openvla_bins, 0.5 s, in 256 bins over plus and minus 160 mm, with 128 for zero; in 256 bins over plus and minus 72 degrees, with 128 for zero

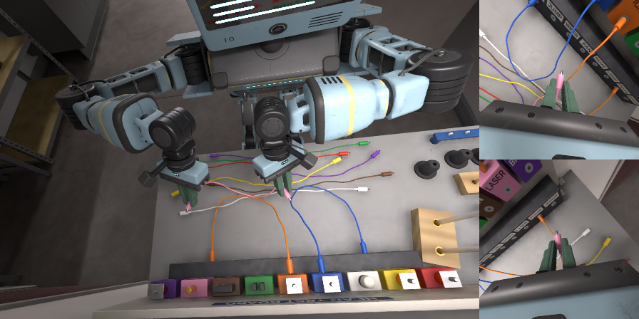R -126 104 592, 3 79 61, -90 -24 37, 12. L 114 76 592, 24 76 60, -85 47 -25, 12. Base. Camera 734, -14 -40 -91

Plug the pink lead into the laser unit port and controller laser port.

139 170 109 121 117 98 0 64 185 150 128 136 161 0 128 128 128
